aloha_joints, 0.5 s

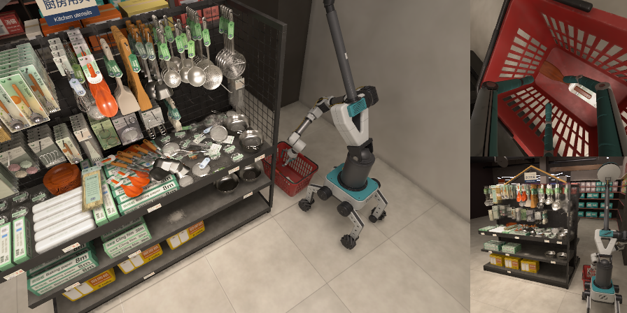R joints 87 7 -114 86 -154 69 106, 550 78 209, 43 1 -90, -90 0 -43, 73, tips 0 -43 199, 37 21 200, -37 22 200. Torso joints 23. Base. Camera -515 1330 1910, 58 -40 -71, -61 -79 -5
[1.516, 0.121, -1.985, 1.506, -2.692, 1.205, 1.858, 0.42, 0.000, -0.043, 0.199, 0.037, 0.021, 0.200, -0.037, 0.022, 0.200, 0.023, 0.000, 0.000, 0.000]

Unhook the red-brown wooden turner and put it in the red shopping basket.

[1.639, 0.136, -1.969, 1.871, -2.740, 1.544, 1.998, 0.50, 0.000, -0.050, 0.199, 0.042, 0.024, 0.200, -0.043, 0.024, 0.200, 0.023, 0.000, 0.000, 0.000]
